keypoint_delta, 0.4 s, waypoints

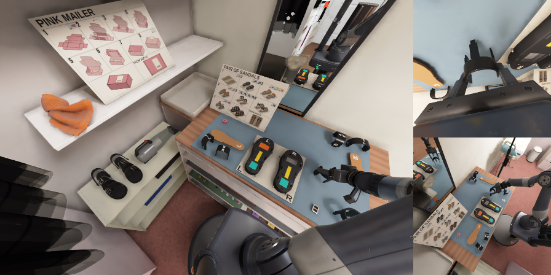R 587 629 265, 6 80 60, -100 0 9, 67. Base. Camera 707, 0 81 59, 100 0 0

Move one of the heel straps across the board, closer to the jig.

R500508500490500500510500500 B500500500
